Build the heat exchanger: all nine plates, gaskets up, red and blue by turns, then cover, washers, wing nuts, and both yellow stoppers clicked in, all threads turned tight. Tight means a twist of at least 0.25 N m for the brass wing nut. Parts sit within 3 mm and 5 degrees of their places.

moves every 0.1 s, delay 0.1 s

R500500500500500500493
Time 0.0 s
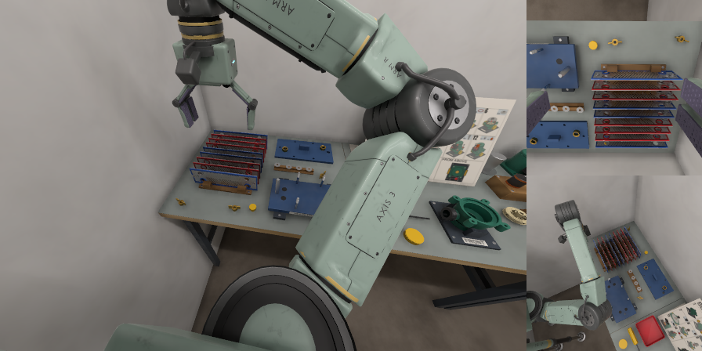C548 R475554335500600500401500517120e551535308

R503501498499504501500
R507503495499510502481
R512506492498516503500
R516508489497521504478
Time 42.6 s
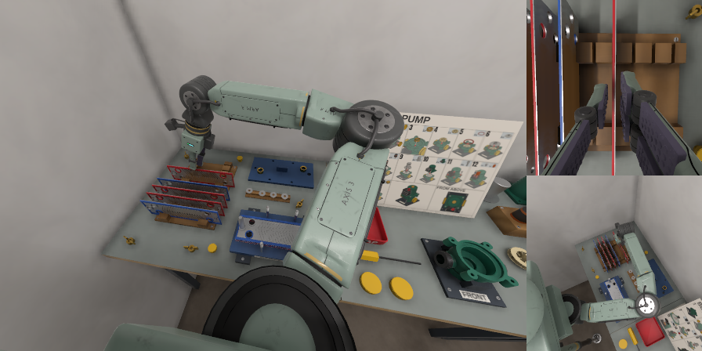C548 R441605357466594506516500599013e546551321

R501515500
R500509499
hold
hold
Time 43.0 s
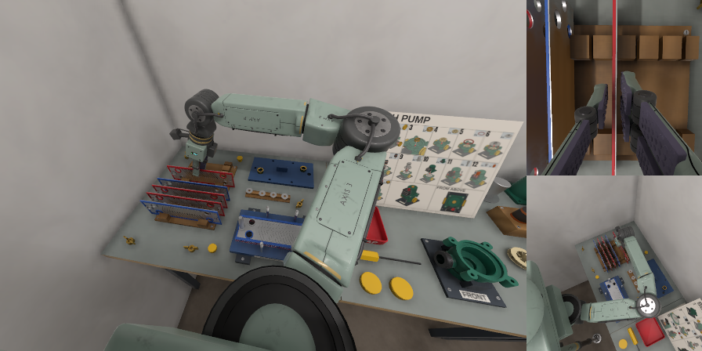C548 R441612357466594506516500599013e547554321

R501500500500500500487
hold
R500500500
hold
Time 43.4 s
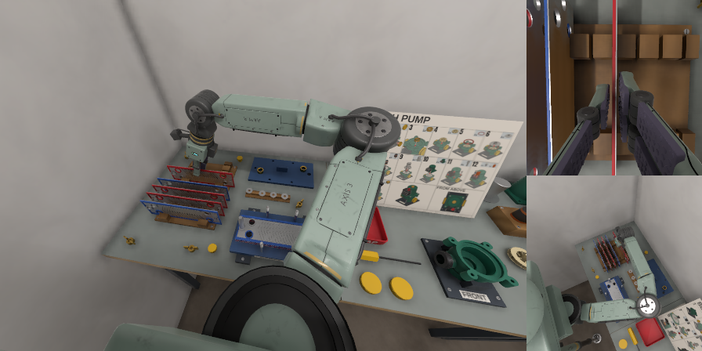C548 R441612357466594506516500599004e547554321

hold
hold
hold
hold
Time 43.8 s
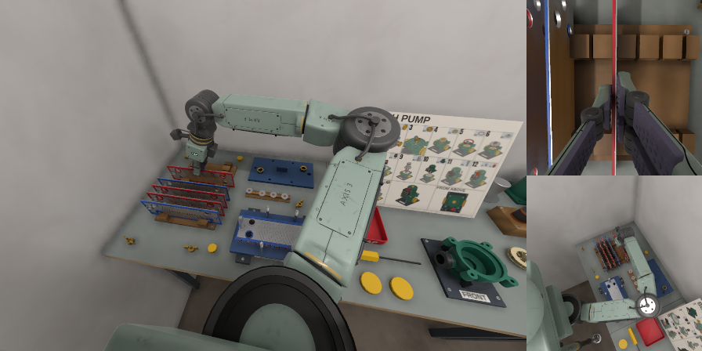C548 R441612357466594506516500599003e547554321

R500492500
R500482500
R500468500
R500456500
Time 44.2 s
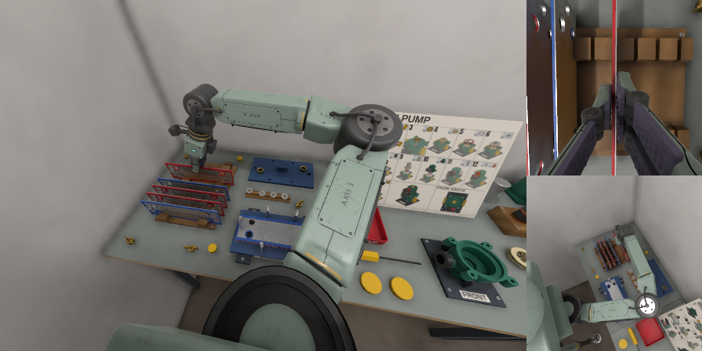C548 R441606357466594506516500599003e547553321

R502454499498500500500e495487497
R506460496496500500500e498500501
R519474488490500501500e510512499
R533486480483500503500
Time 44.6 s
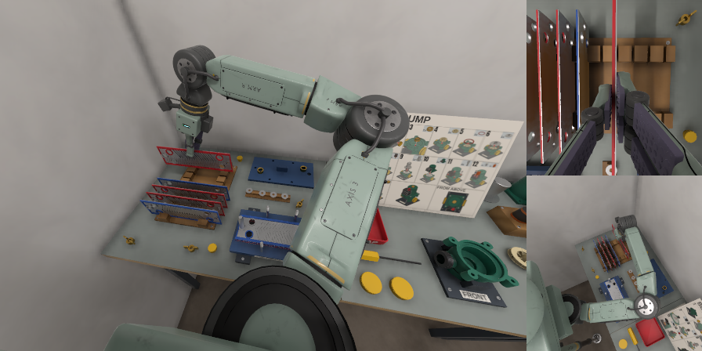C548 R446587354466594499517507598003e547550319

R543492474478500504500
R549493470474500504500e531517482
R550495468473500504500e530517480
R550498467472500504500e530524480
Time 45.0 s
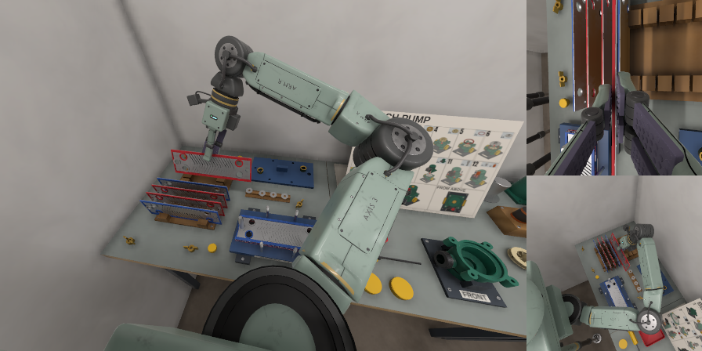C548 R465584342459585467515542590003e561558312

R548503469471499504500e527528481
R548508469471499504500
R545512470471499504500
R544515471471499504500
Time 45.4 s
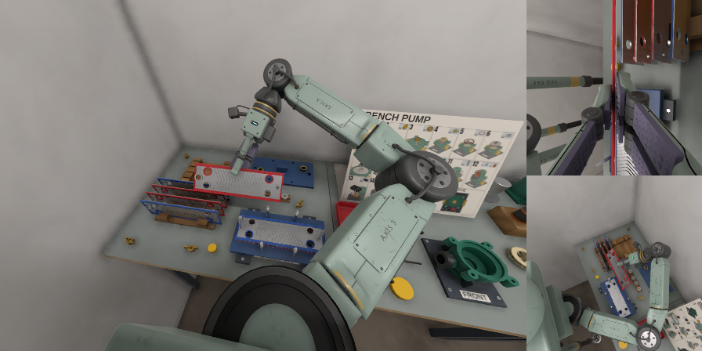C548 R486586328454562436511575565003e572571303

R542517472471500504500
R542519472472500504500
R540520473473499504500e516531471
R535520477476499504500e513506475
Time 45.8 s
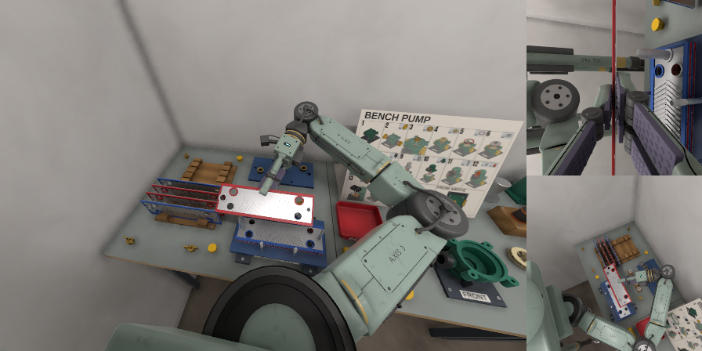C548 R503594317451528418505595530003e580586291

R522521485484499502500e508492485
R510520493e503497494
R502515498499500500500e500502500
R500508500
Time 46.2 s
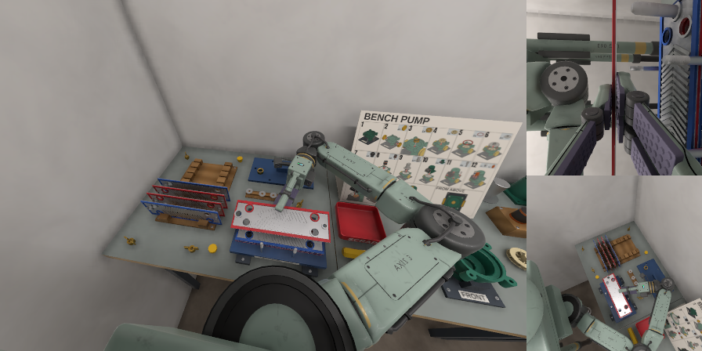C548 R510602313451515414502599516003e582585286

R500503500
hold
hold
hold
R501504500499499500500
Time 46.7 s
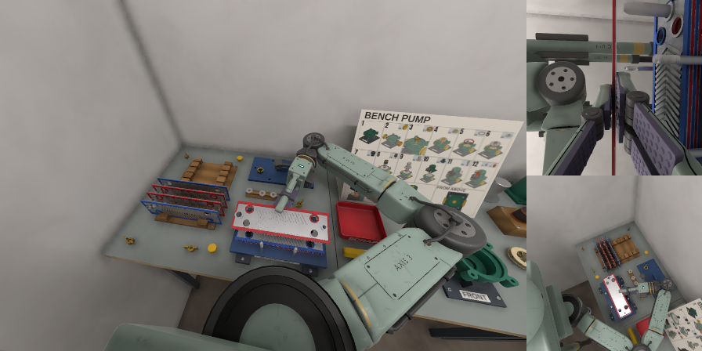C548 R510603313451515414503599516003e582585286

R502508499e500500500
R502512500
R501514500
R500517500
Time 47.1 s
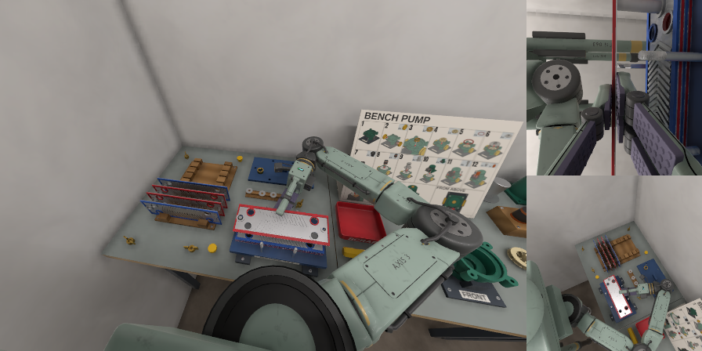C548 R510607313451514414503599515003e582586287

R500519501
R500517501
R500514501
R500509501
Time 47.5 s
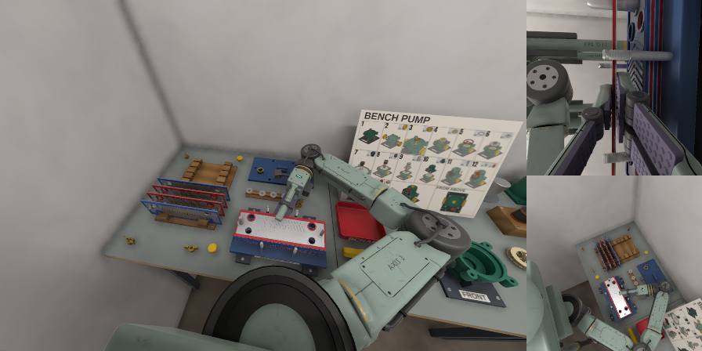C548 R510615313451514414502599515003e582592287

Re500497501
hold
hold
R500499501500500500510
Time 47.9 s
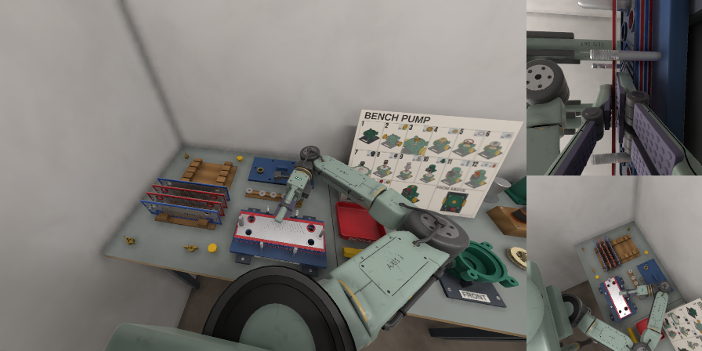C548 R510616313451514414502599515003e582591287

R501498502500500500507
R504498507e498487507
R507498513e496472513
R510497517502500499500e494462516
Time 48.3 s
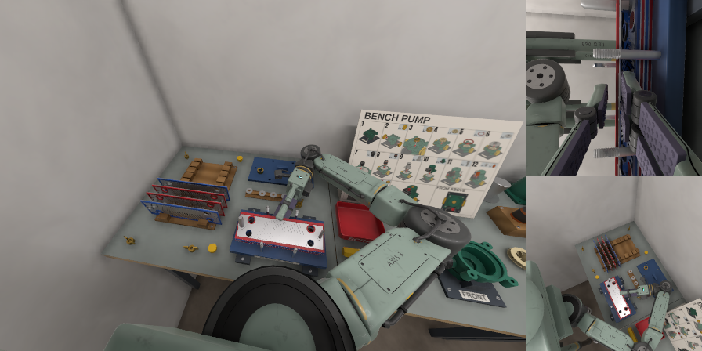C548 R511615315451514414502599515013e581589288

R509493517505500499500e492457514
R504482512514500498500e496456503
R496471507522500496500e501459490
R479468507526500495500e499458489
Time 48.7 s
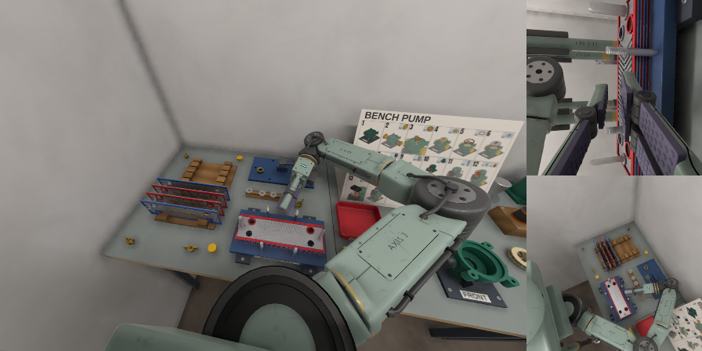C548 R513607321452532419506594534013e579567291

R461472509527500495500e493461496
R448476511527500496500e489465502
R443478510526500496500e486470507
R441480511525500496500e486483513
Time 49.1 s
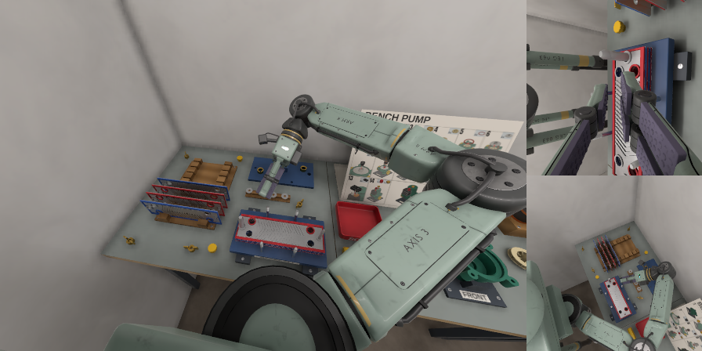C548 R496598325455561435511576564013e576555291

R439481512525501497500e486496519
R440484513525501497500e482496523
R439488515526501497500e476495528
R439499518526501497500e471499533
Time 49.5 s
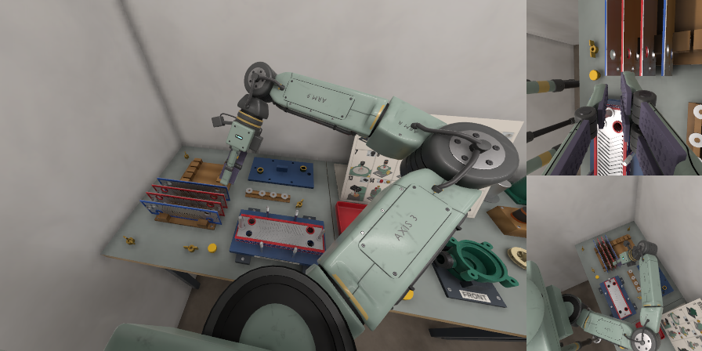C548 R471590330460584462514546588013e569549299

R440510520525501497500e468503535
R447520522522501497500e467502532
R452524521520500498500e467503529
R465521516515501499500e475508522
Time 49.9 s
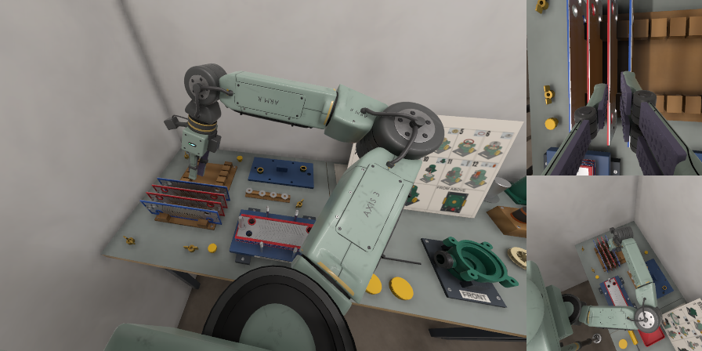C548 R444597340466594497516509598013e551549316

R478514510509501500500e484508514
R490507505505501500500
R497503502
hold
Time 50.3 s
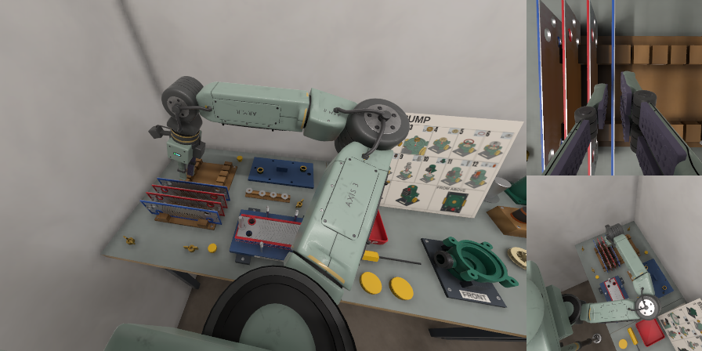C548 R438600343467594506517500599013e547550320

hold
hold
R500506500
R500512500
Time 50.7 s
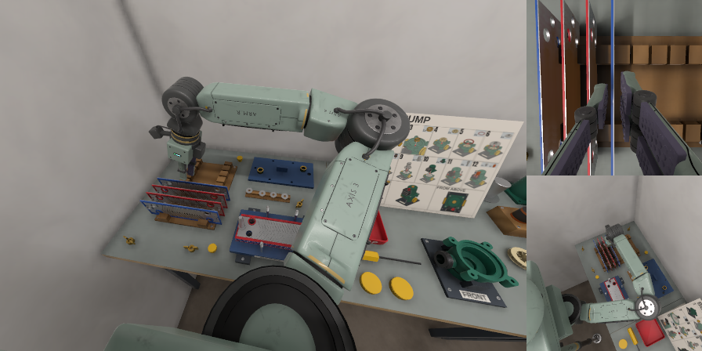C548 R438601343466594506517500599013e547550320

R501518499
R501521499
R501519499
R501515499
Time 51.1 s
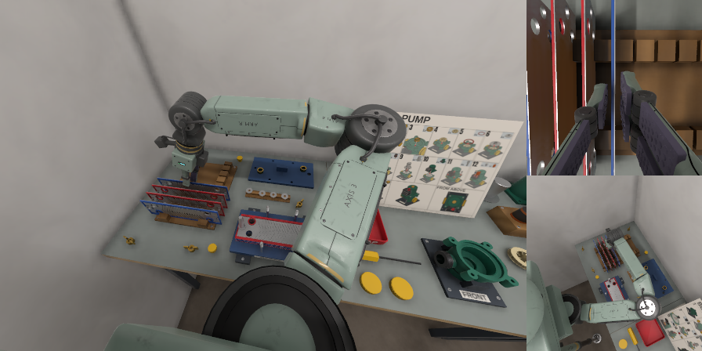C548 R438608343466594506517500599013e547553320

R501509499
R500503500
hold
R500499500500500500487
R500500500
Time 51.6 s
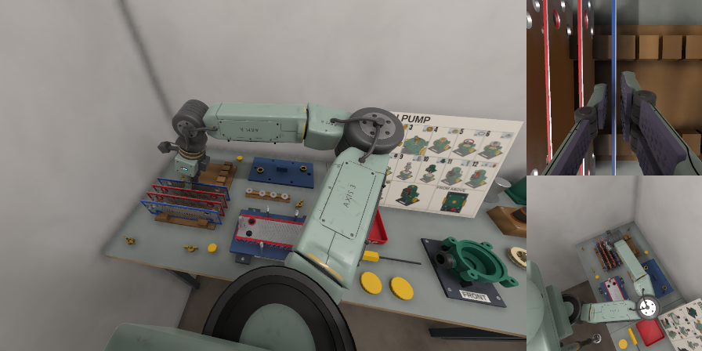C548 R439611342466594506517500599013e548554321

hold
hold
hold
hold
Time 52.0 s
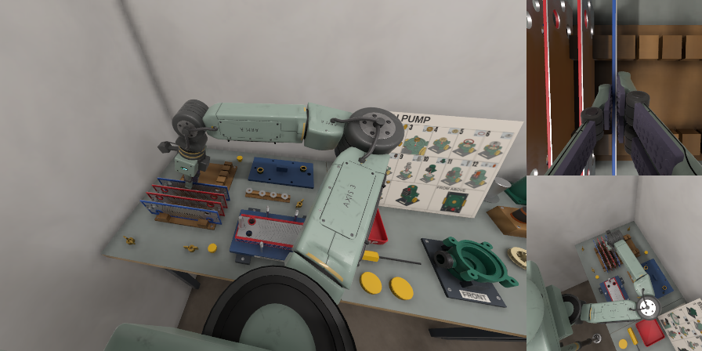C548 R439611342466594506517500599004e548554321

hold
hold
R500491500
R500480500
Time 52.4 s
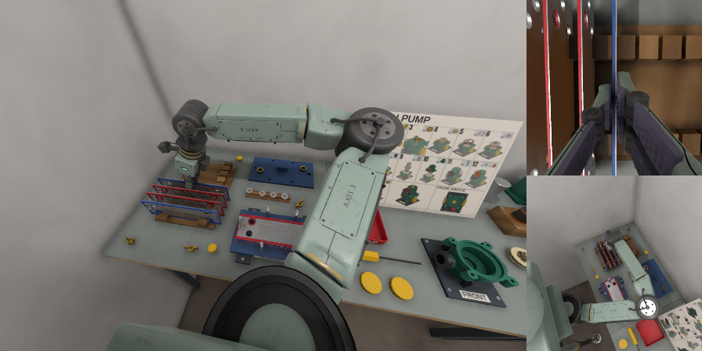C548 R439611342466594506517500599003e548554320

R500465501
R501454500499500500500
R504453498497500500500
R511462495494499501500
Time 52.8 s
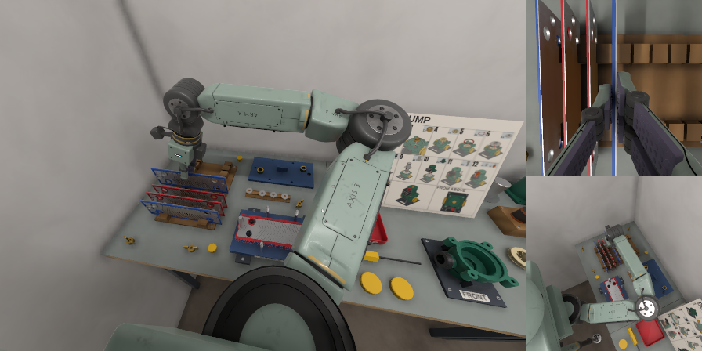C548 R439595342466594505517501599003e547547318

R527476490487500502500
R544487484479500504500
R554492479473500505500
R558494477470500504500
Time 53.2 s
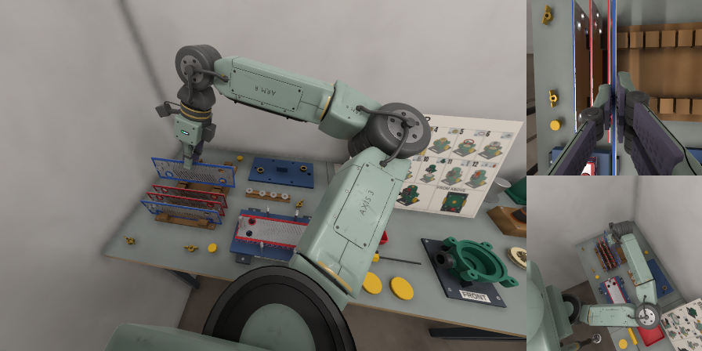C548 R453585337462591484516524596003e559555313

R557498477469499504500
R556503477469499505500
R555509477468500505500
R553514477468499504500
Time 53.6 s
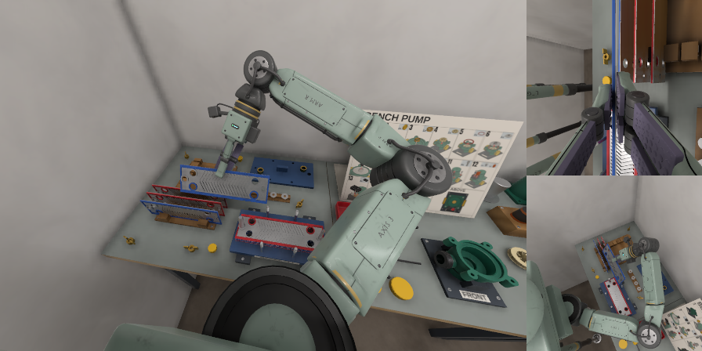C548 R475584328456575450513560579003e569567306

R550517478468499504500
R549519479468499505500
R545520481471499504500e515533472
R538519483475499503500e513511475
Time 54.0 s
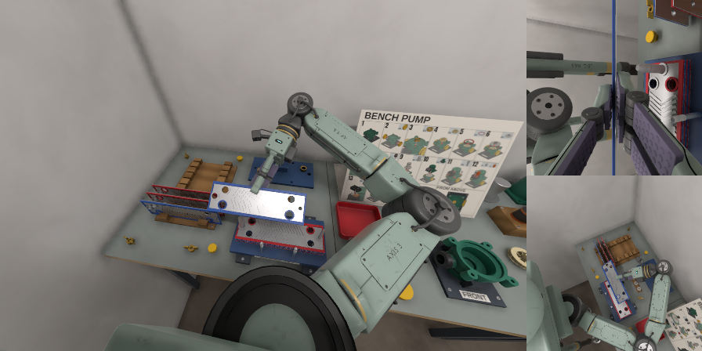C548 R497591319451541423507590543003e578585294

R528520487481499502500e511489481
R517522493489500501500e506486490
R507518497496500500500e502493497
R502512499499499500500e500500500
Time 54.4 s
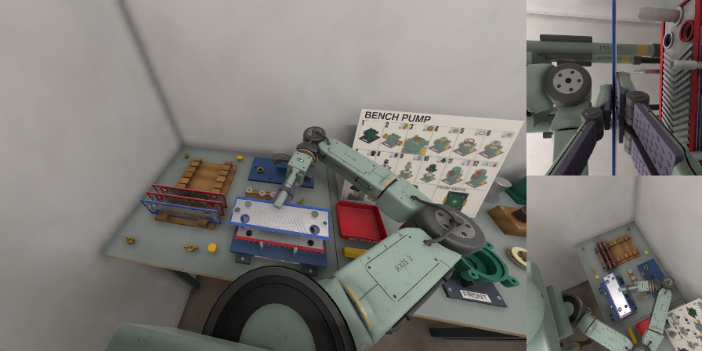C548 R509601313450515414502599515003e582585286

R500506500e499501502
hold
hold
R500500500
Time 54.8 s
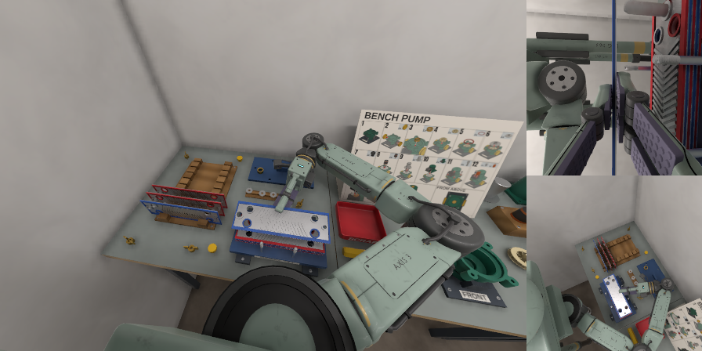C548 R510603313451515414502599515003e582585287

R500503500
R500507500
R500511500
R501514500500501500500
R501516500
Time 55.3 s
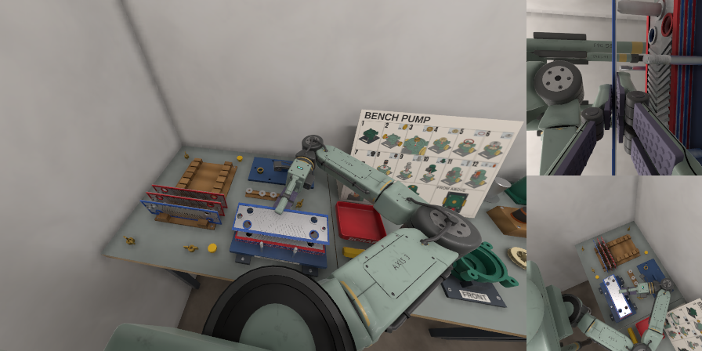C548 R510606313451514414502599515003e582588286

R500517501
R500516501
R500513501
R500507501
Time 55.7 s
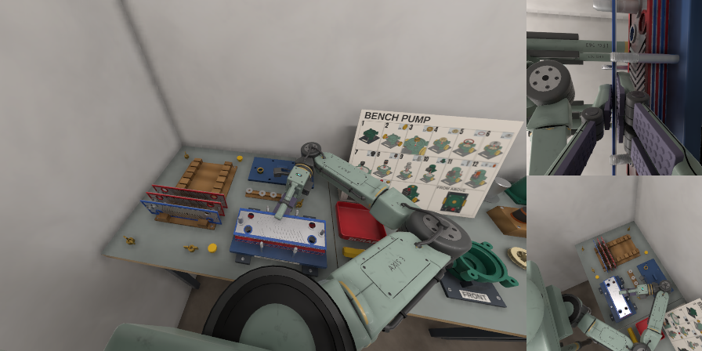C548 R510613313451514414502599515003e582593286

hold
hold
R500499501500501500510
R501499502500501500507e500493502
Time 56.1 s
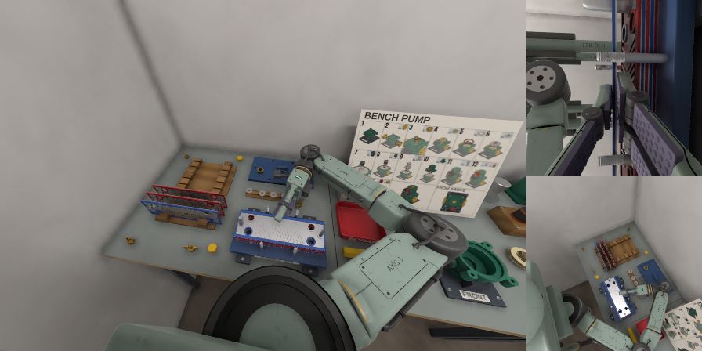C548 R510614313451514414502599515003e582593286

R504499507e499485506
R507499512e497472512
R510497517502500499500e495462517
R510493518505500499500e492459516
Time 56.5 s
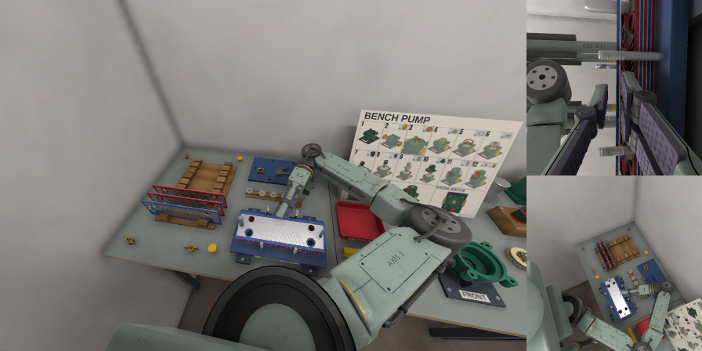C548 R512614317450515415503599515013e580582291

R504483513514500498500e496458504
R495473507522500496500
R478470505527500495500
R462473506527500495500
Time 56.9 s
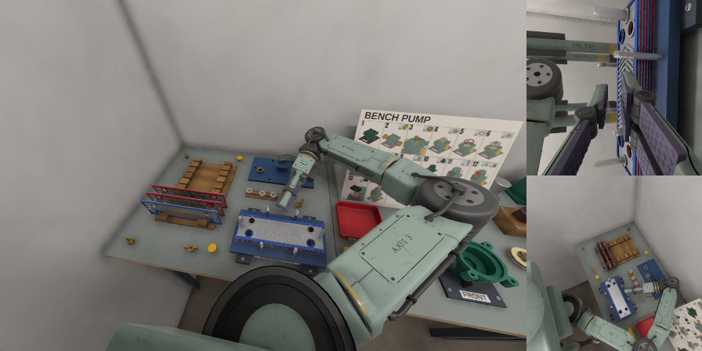C548 R513607321451532419506594534013e579568291

R450477506526499496500e490465502
R442479507526500496500e485463506
R440480507525500496500e486478511
R441481507524501496500e485488516
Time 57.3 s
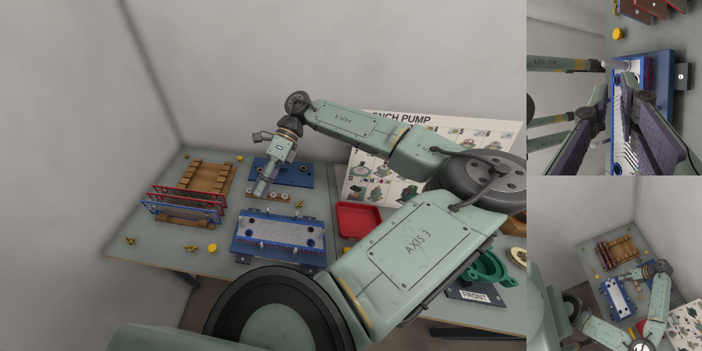C548 R489595325456568442512569572013e574551293

R440484508525501497500e482492522
R439489509525501497500e477497529
R438499512525501497500e472502535
R439510514525501497500e466504538
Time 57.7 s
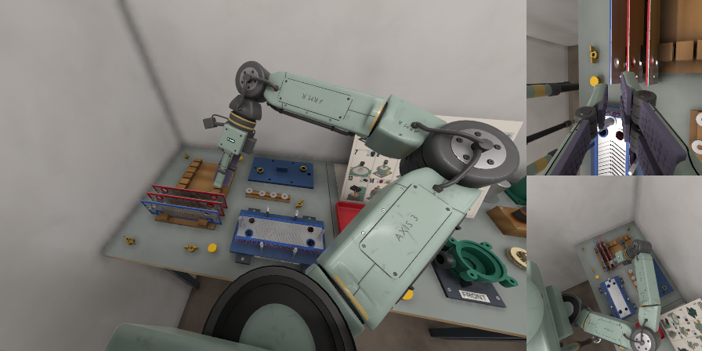C548 R463590328462588471515537592013e563548305

R445519514522500497500e465502534
R453524514519500498500e466502529
R464521511515501499500e473506523
R477514507510501500500e483504514
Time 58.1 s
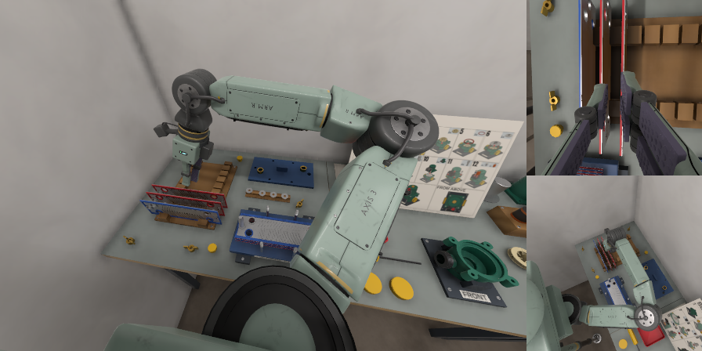C548 R443596334466594496516509598013e552548316

R490507504505501500500e492501506
R497503501
hold
hold
